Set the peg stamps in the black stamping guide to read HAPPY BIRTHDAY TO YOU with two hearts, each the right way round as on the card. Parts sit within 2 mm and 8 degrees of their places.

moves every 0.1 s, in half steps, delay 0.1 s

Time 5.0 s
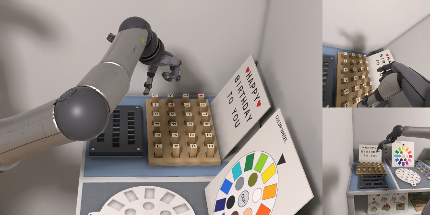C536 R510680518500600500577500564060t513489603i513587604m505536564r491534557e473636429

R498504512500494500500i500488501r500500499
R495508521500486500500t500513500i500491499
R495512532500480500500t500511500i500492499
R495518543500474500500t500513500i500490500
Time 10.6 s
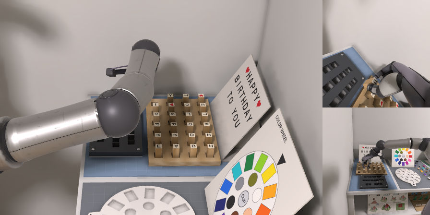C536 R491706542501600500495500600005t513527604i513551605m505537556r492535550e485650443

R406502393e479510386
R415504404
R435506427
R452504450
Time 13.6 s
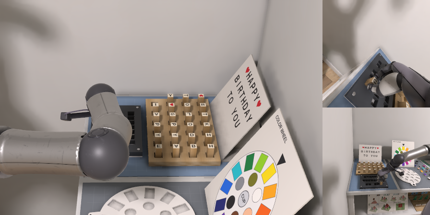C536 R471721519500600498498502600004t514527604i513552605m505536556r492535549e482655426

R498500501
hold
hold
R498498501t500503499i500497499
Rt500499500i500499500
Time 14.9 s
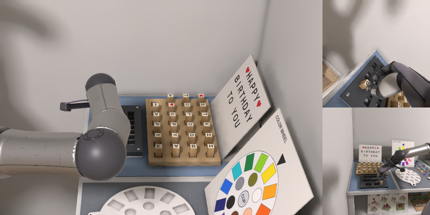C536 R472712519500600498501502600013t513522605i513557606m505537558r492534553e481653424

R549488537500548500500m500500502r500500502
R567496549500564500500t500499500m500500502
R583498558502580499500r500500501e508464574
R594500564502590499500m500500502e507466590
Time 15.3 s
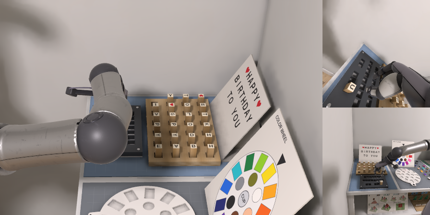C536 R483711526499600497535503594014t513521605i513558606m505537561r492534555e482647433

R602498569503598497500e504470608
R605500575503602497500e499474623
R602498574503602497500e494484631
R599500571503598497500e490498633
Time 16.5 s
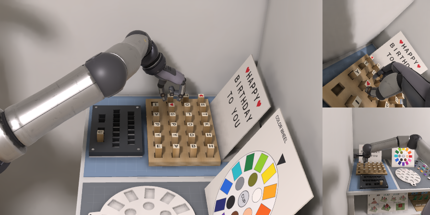C536 R518713550500600500600500505014t513520605i513558606m505537562r492534555e479648477

hold
hold
R499510496500502500500
R499522496
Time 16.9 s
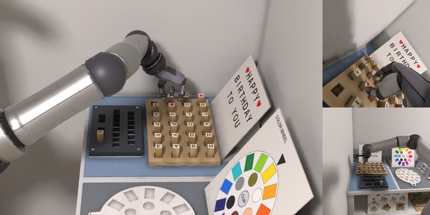C536 R518713550500600500600500505014t513520605i513558606m505537562r492534555e479648477

R499532496
R498532501t500501500i500499500
R498526501t500505499i500495499m500500499r500500499
R498518501t500504500i500496500m499500500r500501500
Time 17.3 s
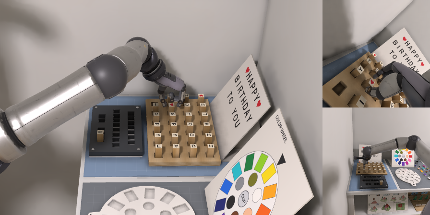C536 R518719550500600500600500504013t513522604i513557605m505537562r492534555e479650478

R497510499t499505500i500495500m500500501r500500501
Ri500496500m500500501r500500501
Rt499503500i500495500
R498498501t500504500i500495500
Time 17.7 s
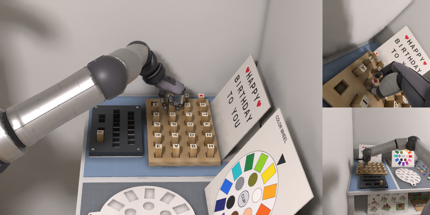C536 R518721550500600500600500504006t512526605i513552606m505537563r492534556e479650478

Rt500503499i500497499r500500499
R498496501t501506498i501495498m500500497r500500498
R498484501r500500497
R498468501t501508498i501493498
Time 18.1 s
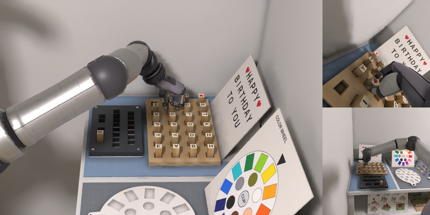C536 R518720550500600500600500504005t513526604i513551605m505537561r492534554e479650478

R498448501m500500497r500500498
R493436498r500500498e497478486
R469438497
R438450494m500500497r500500498
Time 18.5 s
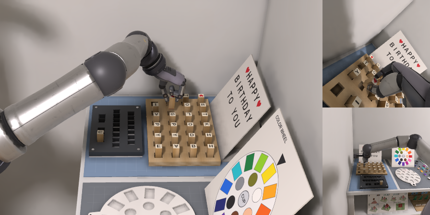C536 R517711550500600500600500505005t513527604i513551605m505537558r492534552e478646476

R398470493
R372488490e479460491
R373498490r500501499e480468497
R398502491e484478502
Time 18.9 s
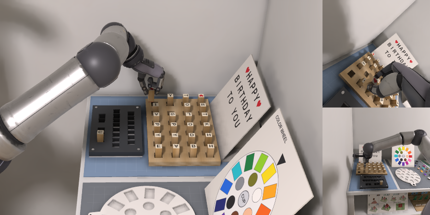C536 R498707548501600500600499505005t513527604i513551605m505537556r492534550e475639475

R436502495
hold
R489500500
hold
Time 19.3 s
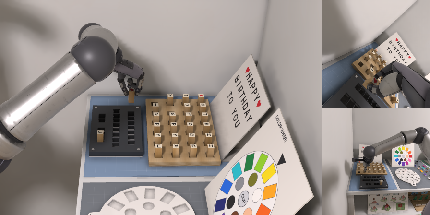C536 R490708548500600500600500504005t513527604i513551605m506537555r492535550e473637475

hold
R497510499
R497522497501500497500
R497538497500500496500
R497544499500502496500
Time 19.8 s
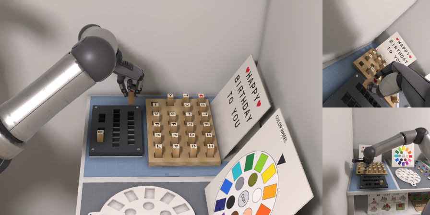C536 R490710547501600500600499504005t513527604i513551605m506537555r492535550e474638476

R497540499
R497532499
R498524501
R498518501
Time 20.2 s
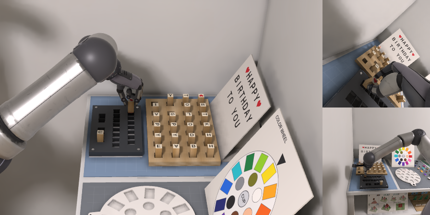C536 R490717547502600500600498504005t513527604i513551605m506537555r492535550e474640478

R498516501
R497516499
R497514499e506512504
R498510501
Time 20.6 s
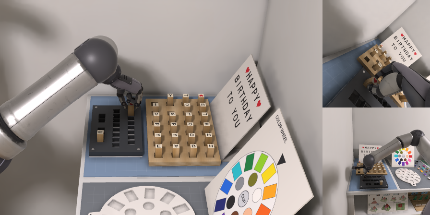C536 R490720547502600500600498503005t513527604i513551605m506537555r492535550e474642479

hold
R498502501t500506499
hold
hold
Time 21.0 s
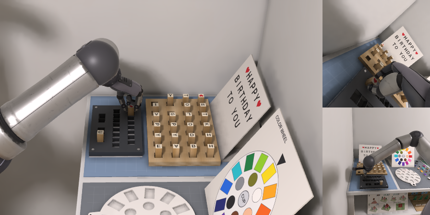C536 R490721547502600500600498504005t513527604i513551605m506537555r492535550e475642480

hold
R497498499t500505499i501494499
Rt500502500i500498500
Rt500499500i500501500
R498496501t500498500i500502500
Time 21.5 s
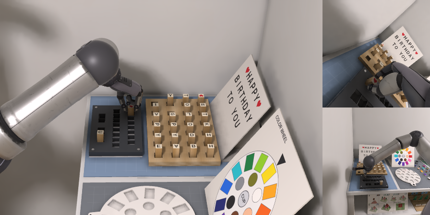C536 R490721547502600500600498504006t512527605i513552606m505537555r492535550e475642479

R498484501t500496499i500503499
R500466500t500497500
R499450498m500500501r500500501
R505442496t500497500i500503500m500501503r500499503
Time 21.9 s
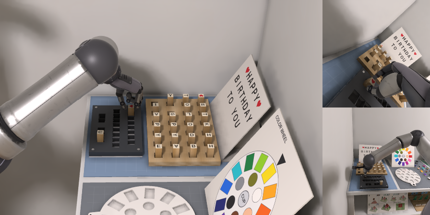C536 R490717547502600500600498504010t512523605i513555605m505537556r492535550e474640478

R523454482r500499504e506486467
R548470468m500501503r500499504e517496455
R575488449499498503500m500500502r500500503e527506438
R595498437e530512428
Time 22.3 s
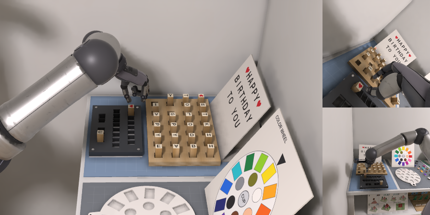C536 R497711543502600500600498504014t512521604i513558605m506538559r492534554e476639471

R604504431m500500502e529516426
R600510433501500502500e527520431
R583512444
R561512459m500500501
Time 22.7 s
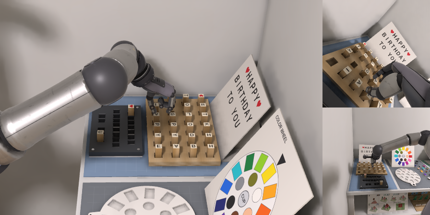C536 R514712531500600500600500504014t512521604i513558605m506538561r492534555e481642459

R534506476
R513502490498500501500m500499501
hold
R498498501
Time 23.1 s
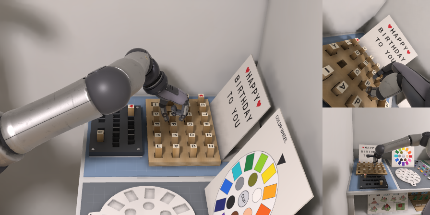C536 R519713528500600500600500505014t512521604i513558605m506537562r492534555e482643457

Rm500500501
hold
hold
hold
R496496501
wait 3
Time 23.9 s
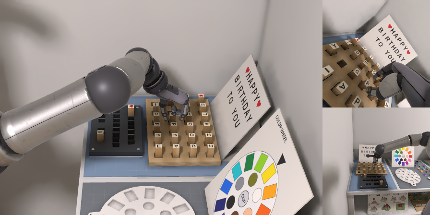C536 R519713528500600500600500505014t512521604i513558605m506537563r492534555e482642457

R498510501
R500522500
R500532500
R500534500t501502500i500498500
R498528501t501504499i500496499m500500499
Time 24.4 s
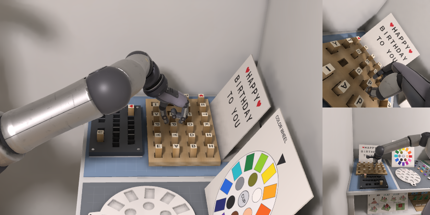C536 R519717528500600500600500505014t512521604i513558605m506537563r492534555e482644458

R498520501t500503500i499497500m499500500
R498510501502498499500t500504500i500496500
hold
Rt500503500i501496500
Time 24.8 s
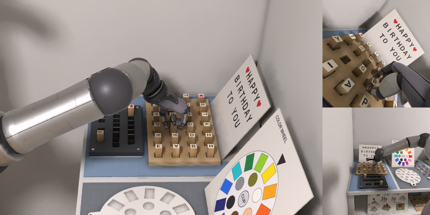C536 R519720528500600500600500505008t513525604i513554605m505537562r492534555e483645458

Rt500504500i500496500
Rt500499500i500499500
Rt500504499i500496499m500500499r500500499
Rt501505498i501495498m501500497r500500497
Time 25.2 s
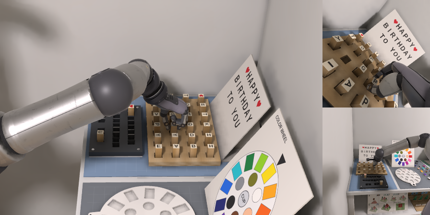C536 R519720528500600500600500505006t513525605i513552606m505537562r492534555e483645458

R498496501t501507498i501494498
R498484501m500500497
R498468501t500506499m500500497r500500498e497494493
R496448501r500500498e495488487
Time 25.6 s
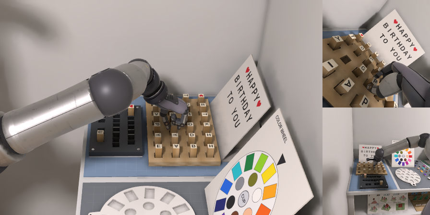C536 R519719528500600500600500505005t513527604i513551605m505537559r492534552e482644458

R492436501m500500497
R467438504
R437448510r500501499
R396470515498500501500
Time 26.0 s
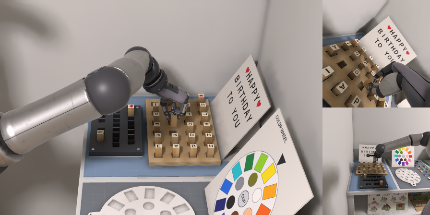C536 R516709529500600501600500505005t513527604i513551605m505537556r492534550e480640456

R370488519e477470524
R372500518e479476530
R396502515e484482530
R435502509
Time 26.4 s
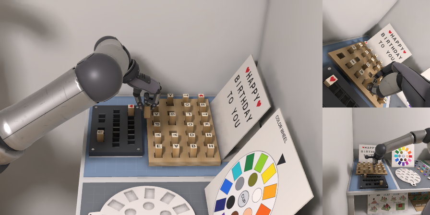C536 R496707532500600500600500505005t513527604i513551605m505537556r492535550e477635460

hold
hold
hold
hold
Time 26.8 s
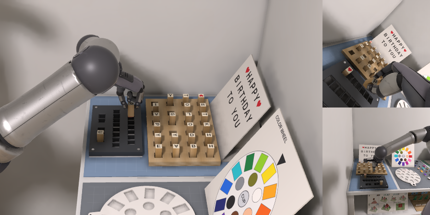C536 R490707532500600500600500505005t513527604i513551605m505537556r492535550e476634461

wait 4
R500512500500502500500
R500524500500504500500
R501538502500504500500
R501544502
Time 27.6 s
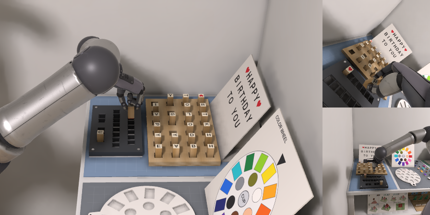C536 R491710532499600500600501504005t513527604i513551605m505537556r492535550e476636462

R498540501
R498532501
R498522501
R498518501
